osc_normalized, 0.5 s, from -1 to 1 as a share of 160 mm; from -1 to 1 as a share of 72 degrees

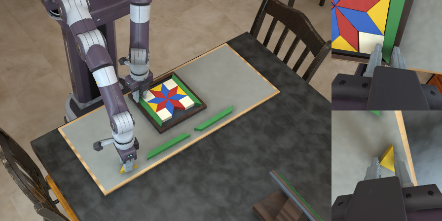R 630 -284 32, 6 -1 -100, 98 -17 6, 30. L 407 -83 45, -1 0 -100, 0 -100 0, 23. Base. Camera 1433 -734 1488, -50 38 -78, 58 82 3

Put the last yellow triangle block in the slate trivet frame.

[-0.003, 0.014, 0.126, 0.001, 0.003, 0.000, 0.49, 0.024, 0.025, 0.102, -0.002, -0.005, -0.021, 0.52, 0.000, 0.000, 0.000]
